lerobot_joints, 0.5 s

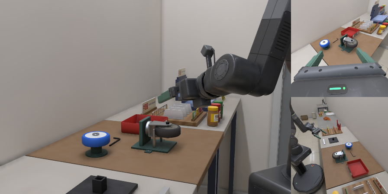R joints -72 22 140 -101 63 -16, 330 232 232, 93 2 -38, 0 -100 -5, 110. Torso joints 505. Base. Camera -362 681 375, 88 -43 -17, -44 -90 -1
{"j1.pos": -71.7, "j2.pos": 21.6, "j3.pos": 140.1, "j4.pos": -101.1, "j5.pos": 63.0, "j6.pos": -16.3, "grip.pos": 100, "t1.pos": 505.3, "forward.pos": 0.0, "left.pos": 0.0, "turn_left.pos": 0.0}

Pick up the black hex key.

{"j1.pos": -71.7, "j2.pos": 21.6, "j3.pos": 140.1, "j4.pos": -101.1, "j5.pos": 63.0, "j6.pos": -16.3, "grip.pos": 100, "t1.pos": 505.3, "forward.pos": 5.0, "left.pos": -7.9, "turn_left.pos": 0.0}
